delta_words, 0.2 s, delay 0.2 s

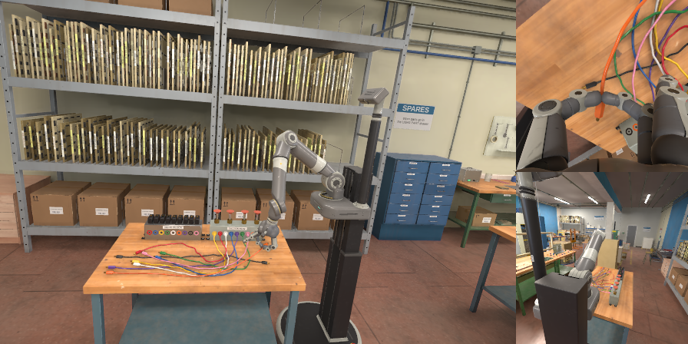R 91 798 1452, -20 97 16, -86 -25 44, 0, tips 0 -13 159, 30 104 173, 0 9 161, -30 95 176. Base. Camera 925, 2 24 97, 100 -8 0

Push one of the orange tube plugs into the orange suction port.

R left 17 down 16 away 74 tipaway 1 ccw 17 tipleft 3t500516489i500504497m500475482r500500500 B500500500
